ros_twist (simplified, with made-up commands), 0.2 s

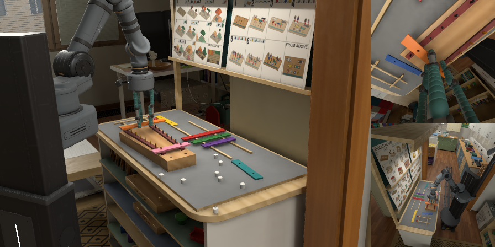R 484 -32 95, 0 0 -100, -57 -82 0, 41. Base. Camera -839 -883 586, 85 43 -31, 44 -90 -4

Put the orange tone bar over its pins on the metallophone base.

twist: {linear: {x: -0.009, y: 0.000, z: -0.010}, angular: {x: 0.00, y: 0.00, z: 0.00}}
gripper: {position: 0.031}
cmd_vel: {linear: {x: 0.000, y: 0.000}, angular: {z: 0.00}}
